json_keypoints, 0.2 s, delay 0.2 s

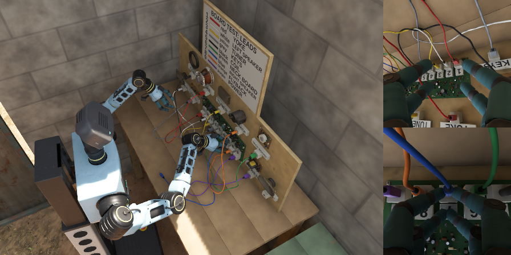R 629 129 81, 81 12 -58, -15 99 -1, 6, tips 18 -9 129, 19 13 130, -19 4 132, -19 -6 132. L 425 398 174, 59 -19 -78, 31 95 0, 39, tips 19 28 131, 19 -28 131, -19 -28 131, -19 28 131. Base. Camera 169 -757 1318, 21 63 -75, 95 -31 0
{"right": {"points": [532.4, 115.4, 150.0, 631.3, 116.6, 80.9, 627.5, 142.2, 80.7], "thumb": [18.2, -9.2, 129.4], "index": [18.6, 12.9, 130.3], "middle": [-18.6, 4.4, 131.8], "ring": [-18.6, -5.7, 131.9]}, "left": {"points": [353.5, 421.8, 268.2, 433.8, 426.6, 174.3, 415.4, 370.4, 174.3], "thumb": [18.6, 27.6, 131.3], "index": [18.6, -27.7, 131.0], "middle": [-18.6, -27.9, 130.8], "ring": [-18.6, 27.8, 131.0]}, "base": [0.0, 0.0, 0.000]}

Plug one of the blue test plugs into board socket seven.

{"right": {"points": [531.0, 114.4, 148.8, 630.1, 115.5, 80.0, 626.4, 140.9, 79.8], "thumb": [18.2, -10.3, 129.9], "index": [18.6, 14.5, 130.3], "middle": [-18.6, 4.9, 131.9], "ring": [-18.6, -6.8, 131.4]}, "left": {"points": [354.2, 421.8, 267.9, 434.4, 426.6, 174.0, 416.0, 370.2, 174.1], "thumb": [18.6, 28.1, 131.2], "index": [18.6, -27.6, 131.1], "middle": [-18.6, -27.8, 130.7], "ring": [-18.6, 28.1, 131.1]}, "base": [0.2, 0.0, 0.000]}
